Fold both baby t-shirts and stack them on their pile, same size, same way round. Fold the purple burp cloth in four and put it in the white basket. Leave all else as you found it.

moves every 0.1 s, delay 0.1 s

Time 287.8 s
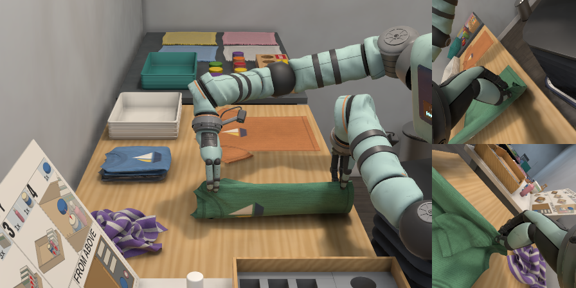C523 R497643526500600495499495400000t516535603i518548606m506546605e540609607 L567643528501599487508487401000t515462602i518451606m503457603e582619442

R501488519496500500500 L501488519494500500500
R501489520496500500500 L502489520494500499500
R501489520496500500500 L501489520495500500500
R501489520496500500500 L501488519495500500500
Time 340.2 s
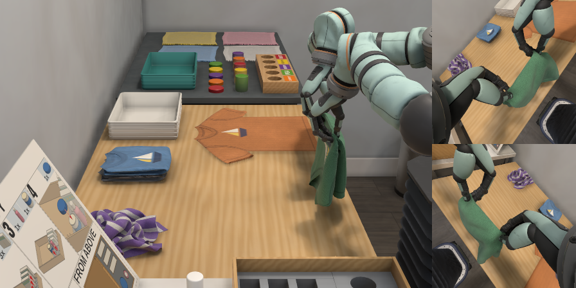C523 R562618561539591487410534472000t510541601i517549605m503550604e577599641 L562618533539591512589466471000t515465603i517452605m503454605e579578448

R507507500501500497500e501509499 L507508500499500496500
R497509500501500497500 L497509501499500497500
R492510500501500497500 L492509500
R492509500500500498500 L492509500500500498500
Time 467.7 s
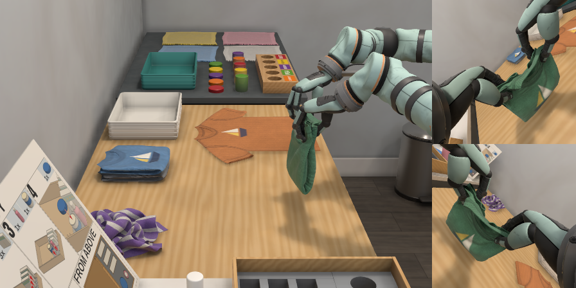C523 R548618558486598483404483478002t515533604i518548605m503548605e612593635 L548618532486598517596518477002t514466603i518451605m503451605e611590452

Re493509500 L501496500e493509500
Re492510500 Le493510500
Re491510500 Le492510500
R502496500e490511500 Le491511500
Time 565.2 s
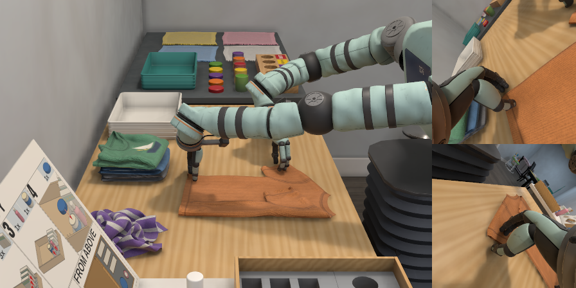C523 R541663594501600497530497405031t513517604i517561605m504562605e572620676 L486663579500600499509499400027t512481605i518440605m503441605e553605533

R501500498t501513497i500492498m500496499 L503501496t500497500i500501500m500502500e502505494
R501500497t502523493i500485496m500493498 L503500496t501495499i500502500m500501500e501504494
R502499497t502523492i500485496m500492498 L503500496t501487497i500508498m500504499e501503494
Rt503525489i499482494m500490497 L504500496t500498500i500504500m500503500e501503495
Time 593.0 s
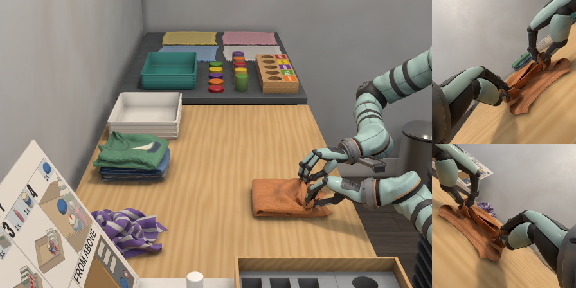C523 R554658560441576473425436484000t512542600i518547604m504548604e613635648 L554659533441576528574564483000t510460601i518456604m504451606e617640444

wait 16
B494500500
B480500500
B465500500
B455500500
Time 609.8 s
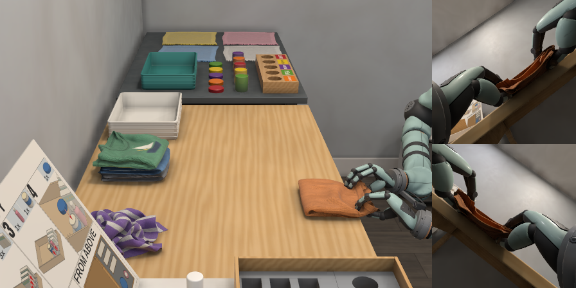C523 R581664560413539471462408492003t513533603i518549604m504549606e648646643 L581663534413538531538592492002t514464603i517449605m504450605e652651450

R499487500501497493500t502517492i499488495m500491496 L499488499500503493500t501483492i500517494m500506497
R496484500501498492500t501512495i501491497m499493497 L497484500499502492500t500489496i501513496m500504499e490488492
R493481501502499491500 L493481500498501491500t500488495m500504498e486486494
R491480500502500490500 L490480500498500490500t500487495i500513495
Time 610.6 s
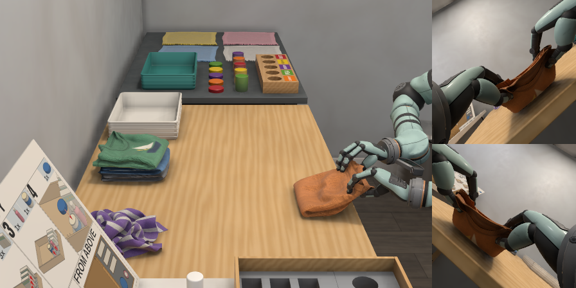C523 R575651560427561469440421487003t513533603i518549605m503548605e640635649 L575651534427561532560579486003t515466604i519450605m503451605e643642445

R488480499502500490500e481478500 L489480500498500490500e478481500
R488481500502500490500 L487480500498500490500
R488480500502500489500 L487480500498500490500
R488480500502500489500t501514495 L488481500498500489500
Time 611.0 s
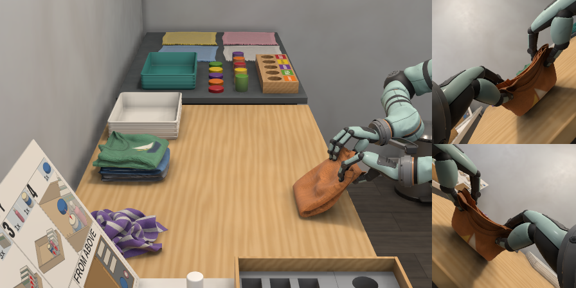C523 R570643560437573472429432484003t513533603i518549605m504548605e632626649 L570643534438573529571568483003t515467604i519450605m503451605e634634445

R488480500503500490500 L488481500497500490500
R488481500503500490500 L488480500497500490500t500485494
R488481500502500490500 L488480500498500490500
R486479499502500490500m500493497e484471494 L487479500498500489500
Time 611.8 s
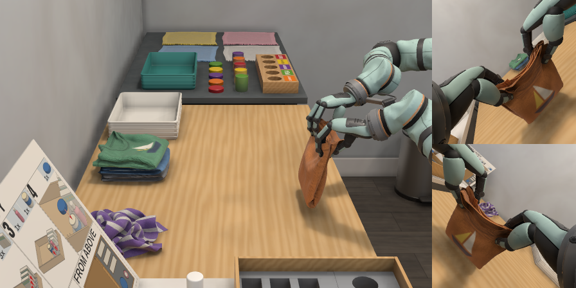C523 R558627560464591478411460480003t513532604i518548604m503548605e619603645 L558627534465591522589540479003t514467604i518451605m503452605e618613450

R484476499502500488500t504528485i499483492m501489494 L485475500498500489500t503473485i499521491m500508496
R486477499502500491500t504531483i498482491m501487494 L486478500498500491500t502472485m500508496
R489480499501500494500t503526487i499485493m500489495 L488481499499500494500t500478490i496515493m500506497
R490482499501500495500t503519492i500490496m501492497 L490482499499500496500t500485494i498512496m501504499
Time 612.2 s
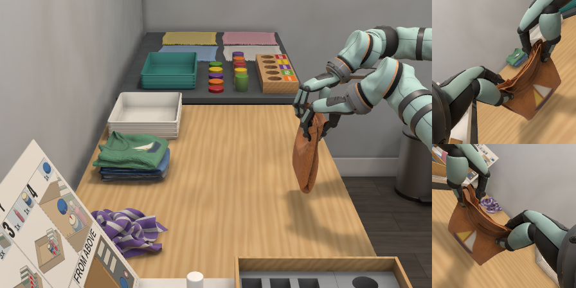C523 R551617560480596481405476479002t512532604i517547604m503547605e614592640 L551617533480596519595524477002t515467604i519451606m503452604e612601454

R490483499501500496500t502516494i499492497m502493497 L491482499499500496500t500484494
R494488500 L494488500
R499494500i499492497 L498495500500500499500i498512495m500505498
L501498500t500483493i498513495
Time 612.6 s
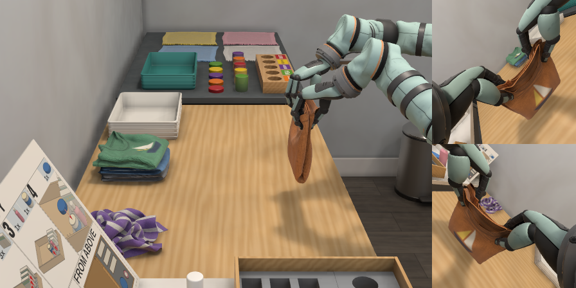C523 R547611559486597482404482478003t513532604i518547604m503547606e612588636 L547611533486597518596518477003t515468605i519451606m504452605e610596458

hold
hold
hold
R501499501
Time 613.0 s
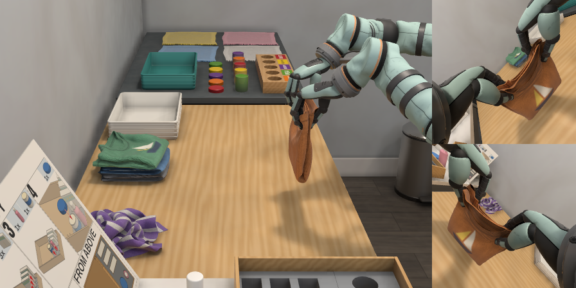C523 R547611559486597482404482478003t513532604i517548604m504547606e612587636 L547611533487597518596517477003t514468605i518451606m504453605e610595458

hold
hold
R502499500
hold
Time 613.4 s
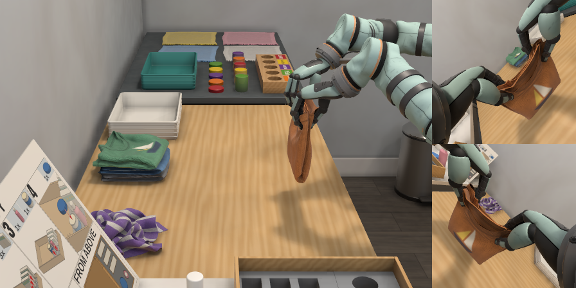C523 R547611560486597482404482478003t513532604i517548604m504547606e612588636 L547611533487597518596517477003t514468605i518451606m504453605e610595458

R501498500 L501497500
R501497500e498500498 Le498501501
Re496502499 Le496503501
Re495505499 Le495506501
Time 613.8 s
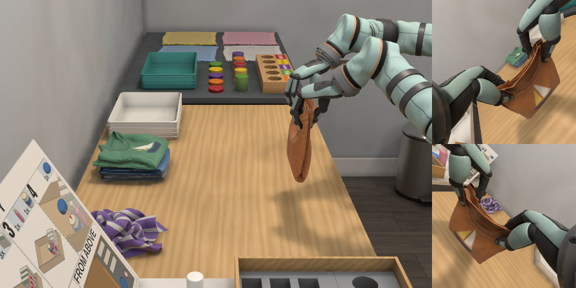C523 R547611559486597482404482478003t513532604i517548604m504547606e612587636 L547611533487597518596517477003t514468605i518451606m504453605e610595458

R501497501e495506499 L501497500e494506501
Re494507499 Le494506501
R502496500e493508498 Le493508501
Re492509498 L502496499e492509501
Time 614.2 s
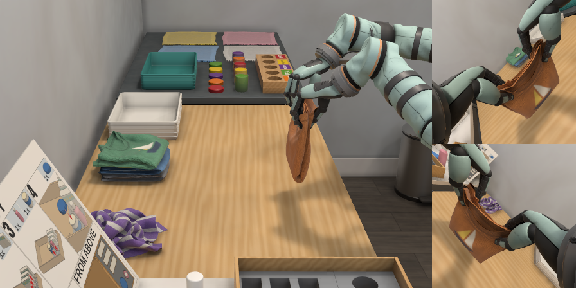C523 R547611560486597482404482478003t513532604i517548604m504547606e610590637 L546611533487597518596517477003t514468605i518451606m504453605e607598458

R502497500e492510498 Le491510501
Re491511498 Le490510502
Re491512498 Le489510502
Re490513497 L502497500e489511503
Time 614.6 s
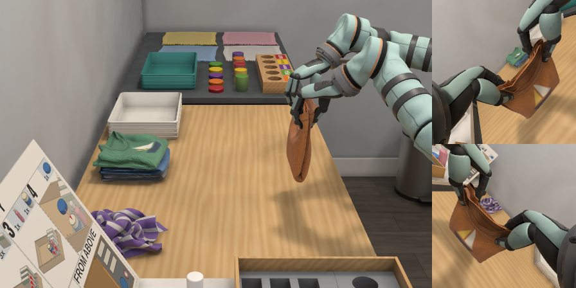C523 R547611560486597482404482478003t513532604i517548604m504547606e607594637 L547611533487597518596517477003t514468605i518451606m504453605e604602457

Re490512497 Le489511503
R502496500e490512496 Le489511503
Re490513496 Le489512504
Re490513496 Le490511504
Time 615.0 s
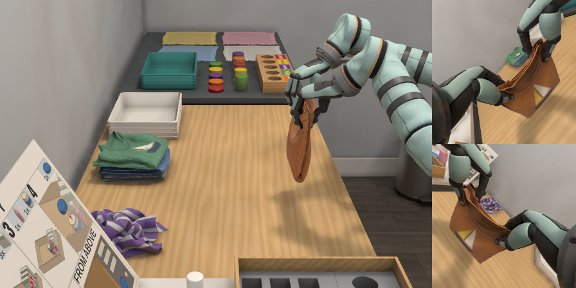C523 R547611560486597482404482478003t513532604i517548604m504547606e603599637 L547611533487597518596517477003t514468605i518451606m504453605e599606458

Re490513495 Le490511504
Re490513495 Le490511504
R501498500e490514494 Le490512505
R501499500e491513495 L501498500e490512505
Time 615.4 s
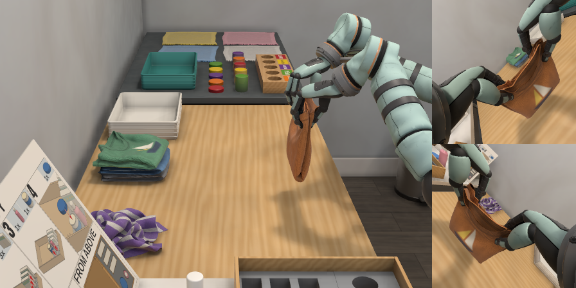C523 R547611560486597482404482478003t513532604i517548604m504547606e600604636 L547611533487597518596517477003t514468605i518451606m504453605e595610459

Re491513494 Le490512505
Re489516493 L502499500e489514506
R501498500e491513493 L501499500e491512506
Re493510494 Le494509504
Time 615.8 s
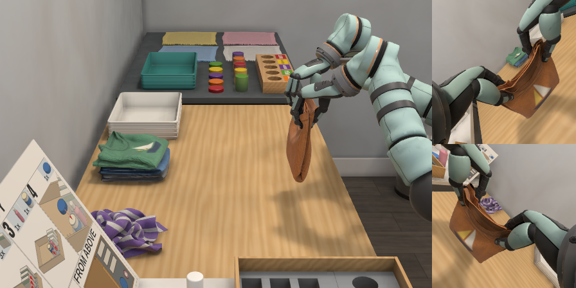C523 R547611560486597482404482479003t513532604i517548604m504547606e596610634 L547611533487597518596517477003t514468605i518451606m504453605e591615461

R503498500500500500500e494508495 Le495507504
Re495509497
R500502500 L500501500
hold
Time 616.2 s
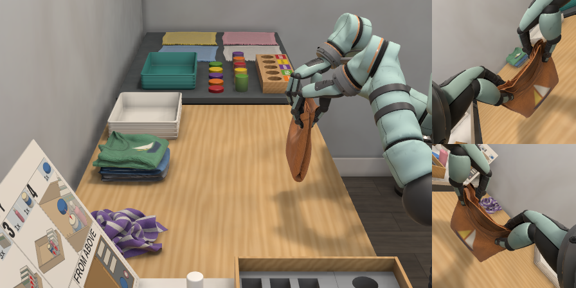C523 R547611560486597482404482479003t513532604i517548604m504547606e594613632 L547610533486597518596518477003t514468605i518451606m504453605e589617463

hold
L502500500
R501499500
hold
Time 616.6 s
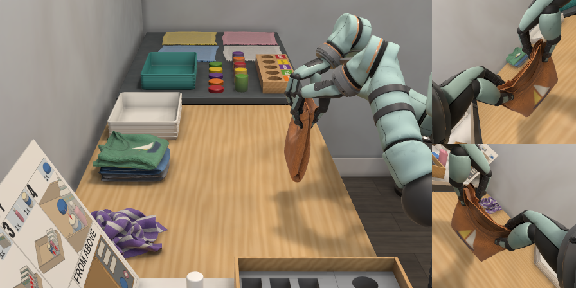C523 R547611560486597482404482478003t513532604i517548604m504547606e594613632 L547611533486597518596518477003t514468605i518451606m504453605e589617463

hold
hold
hold
hold
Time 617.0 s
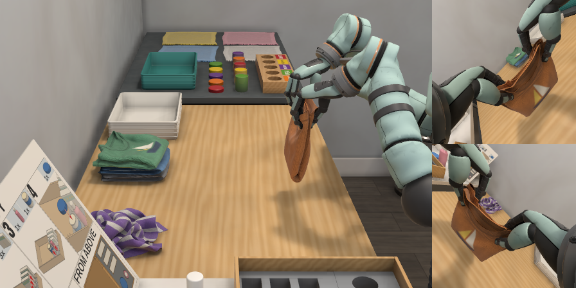C523 R547611560486597482404482478003t513532604i517548604m504547606e594613632 L547611533486597518596518477003t514468605i518451606m504453605e589617463

hold
hold
hold
hold
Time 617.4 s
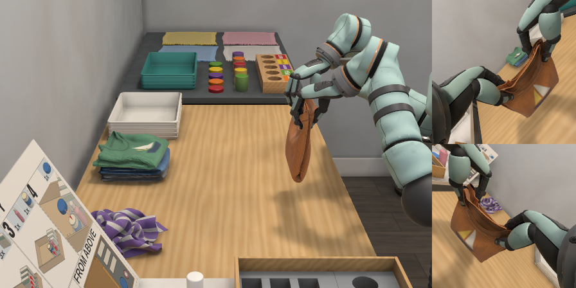C523 R547611560486597482404482478003t513532604i517548604m504547606e594613632 L547611533486597518596518477003t514468605i518451606m504453605e589617463

R501499500 B502499500
B508495500
B517488500
B526481500
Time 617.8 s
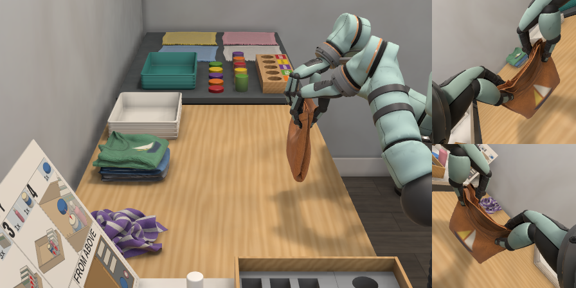C523 R546611560486597483404482478003t513532604i517548604m504547606e592613633 L546610534486597518596518477003t514468605i518451606m504453605e588617463

B534475500
B541471501
B547467501
B551465500
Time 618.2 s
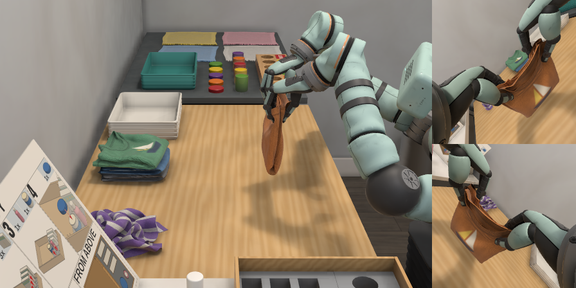C523 R531611571486597482404482478003t513532604i517548604m504547606e578613643 L531611544487597518596517477003t514468605i518451606m504453605e574617474

B553463500
B553463500
B551464501
B548466501
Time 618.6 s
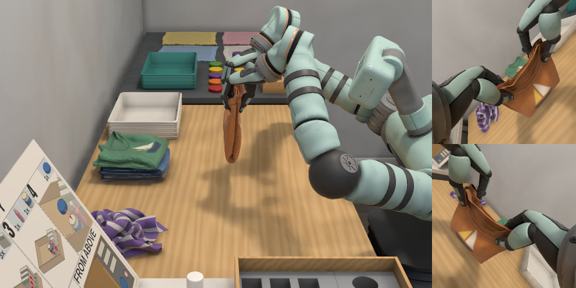C523 R508611587486597482404482478003t513532604i517548604m504547606e555613659 L508611560487597518596517477003t514468605i518451606m504453605e551617490

B543470500
B536474500
B529480500
B520486500
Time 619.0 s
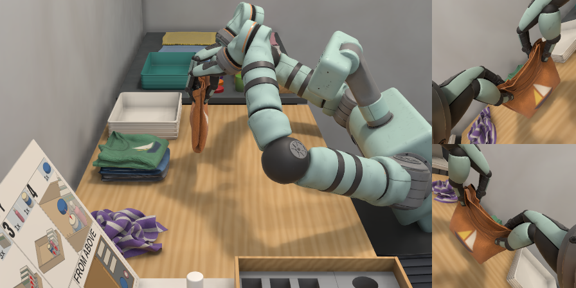C523 R489612600486597482404482478003t513532604i517548604m504547606e536613673 L489611574487598518596517477003t514468605i518451606m504453605e532617503

B511493500
hold
hold
hold
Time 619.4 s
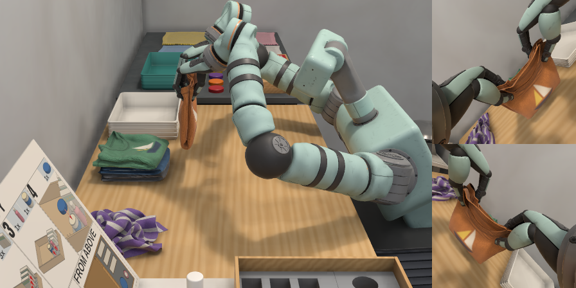C523 R484611604486597482404482478003t513532604i517548604m504547606e531612677 L483611578486598518596517477003t514468605i518451606m504453605e527617507

hold
hold
hold
hold
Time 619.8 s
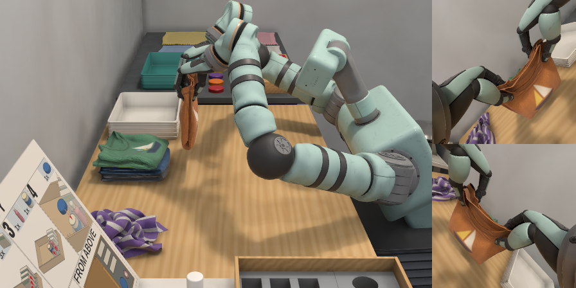C523 R484611604486597482404482478003t513532604i517548604m504547606e531613677 L483611577486597518596517477003t514468605i518451606m504453605e527617507

hold
hold
hold
hold
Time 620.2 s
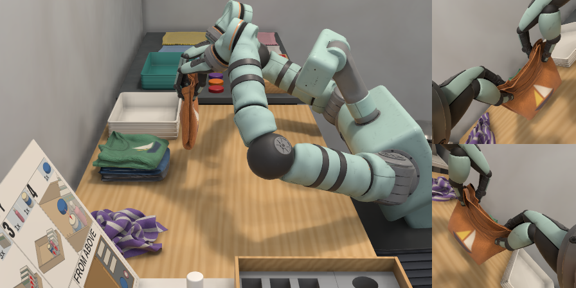C523 R484611604486597482404482478003t513532604i517548604m504547606e531613677 L484611577486597518596518477003t514468605i518451606m504453605e527617507

hold
hold
hold
hold
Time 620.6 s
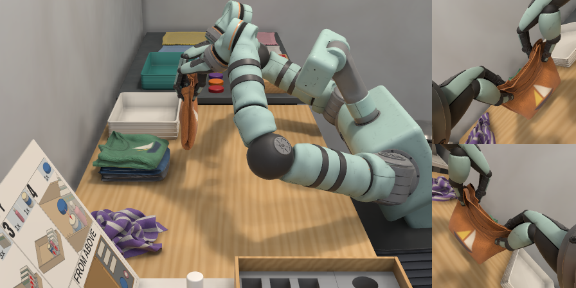C523 R484611604486597482404482478003t513532604i517548604m504547606e531613677 L484611577486597518596517477003t514468605i518451606m504453605e527617507

hold
hold
hold
hold
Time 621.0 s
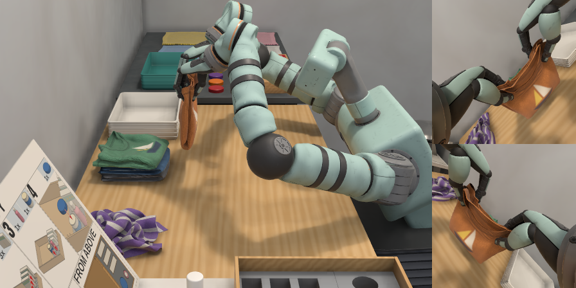C523 R484611604486597482404482478003t513532604i517548604m504547606e531613677 L484611577486597518596517477003t514468605i518451606m504453605e527617507

hold
hold
hold
hold
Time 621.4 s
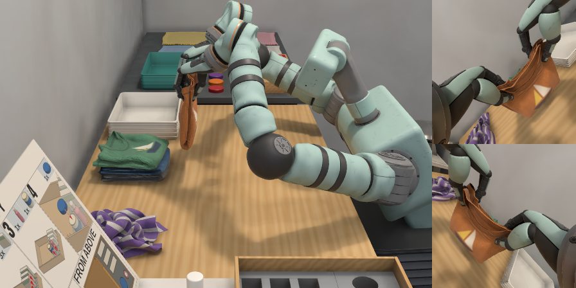C523 R484611604486597482404482478003t513532604i517548604m504547606e531613677 L484611577486597518596517477003t514468605i518451606m504453605e527617507

hold
R496499500500501499500 L495500500500501499500
R491501500500501498500 L489501499500503498500
R488502500500501497500 L486502499500504498500
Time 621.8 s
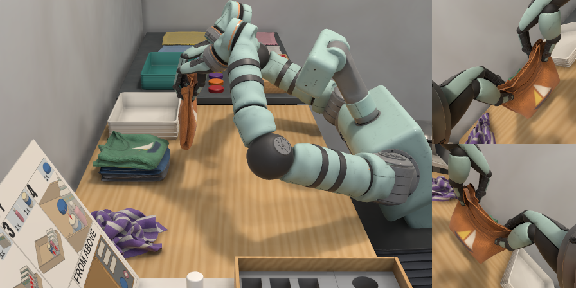C523 R483611604486597482404483479003t513532604i517548604m504547606e530613676 L483611577487598518596517477003t514468605i518451606m504453605e526617507

R488502500500502498500 L486502499500503498500
R489501500500502498500 L486501499500503498500
R489501501500502498500 L487501499500503498500
R490503500500501498500 L489503499500502498500
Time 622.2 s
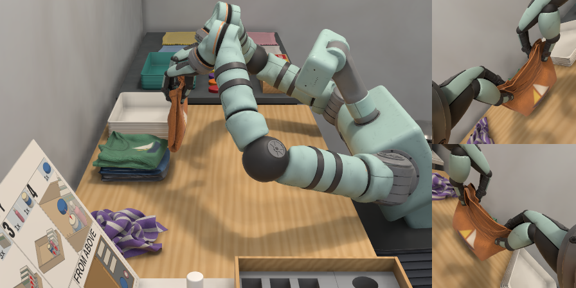C523 R477613604490598483403487481003t513532604i517548604m504547606e529614673 L476613577492598518595513472003t514468605i518451606m504453605e525620510

R491505500500501498500 L490505499500501498500
R491505500500501498500 L491505499499501498500
R492504500501501498500 L491504500499501498500
R492504500501501498500 L491504500
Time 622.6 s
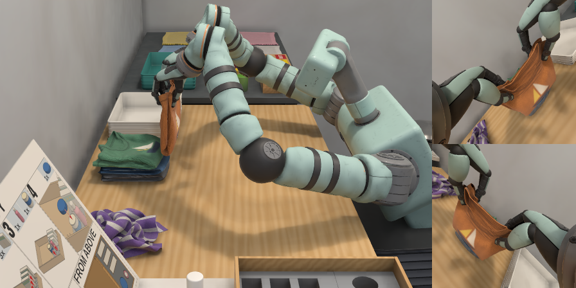C523 R473615604494598483402490482003t513532604i517548604m504547606e527615671 L471615577496598518595509469003t515468605i518451606m504453605e523622512

R492505499500501498500 L492505499499500499500
R495505499 L495505499499500498500
R498504500500500499500 L497505500
R499504500 L499504501500500499500
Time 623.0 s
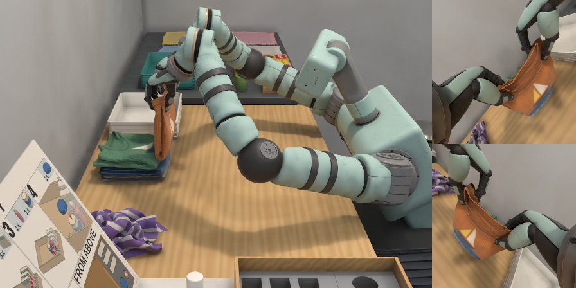C523 R469618603496599483402493484003t513532604i517548604m504547606e526616669 L467618577499599517595506469003t515468605i518451606m504453605e522623514

R499505500501500499500 L499504500499500499500
R499505500501500498500 L499505500499500498500
R498504500500500498500 L498505500
R492503501500500498500 L492503500500500499500
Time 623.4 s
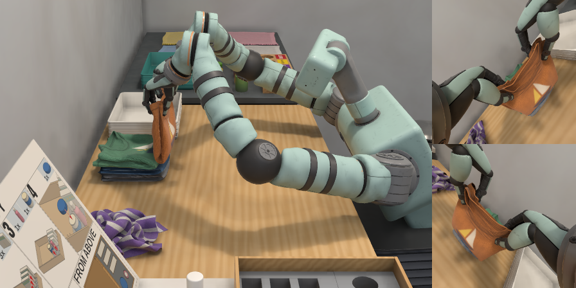C523 R468621604498599484401496483003t513532604i517548604m504547606e526617668 L466621577501599516595504469003t515468605i518451606m504453605e522624515

R485502501500500498500 L486501501499500498500
R482502501500500498500 L482501501499500498500
R482502502501500498500t502518492i500490496 L482502501499500498500t500481492i498514494m500505497
R483504502t502517494i500491497 L483504501t501477490i498516493m500506497
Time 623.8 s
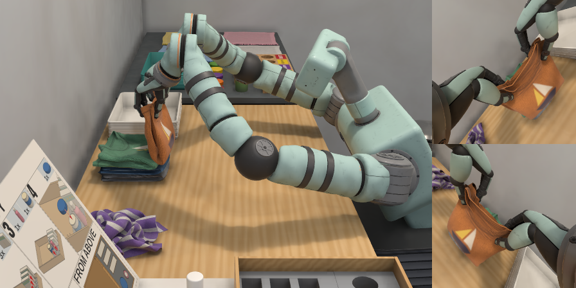C523 R462623604502599484401499483003t513532604i517548604m504547606e524618665 L460623577504599515595501469003t515468605i518451606m504453605e521623520

R483506501t502520492i499489496m500492496 L483507501t502474488i499518492m500508497
R483508501500500500500t502523489i499487494m500490495 L483509501500500500500t503471485i500521490m501508496
R483509501500500499500t502520491i499489495m500491496 L483509500500500499500t504469483i502523489m501509495
R486509501t503523489i499487494m501490495 L487509501t504466480i503525488m501510495
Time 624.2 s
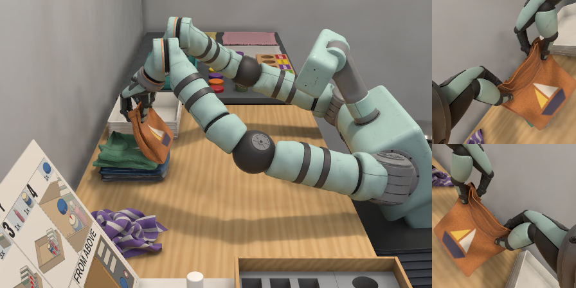C523 R454626604504599485401501483002t513532604i518547605m503547606e523619659 L451626578506599515595499468002t514467604i513451605m503454605e520623527

R491509501500500500500t503527487i498485493m501489495 L491509501499500500500i501525487
R492510501t503525488i498486494 L492510500t502469482i500523488m500509495
R492510501500500499500t502518493i499491497m501492497 L492510501t501475488i500519492m500507497
R492510501t502517493i499492497m502493497 L492510500500499499500t500482493i500514495m499504498
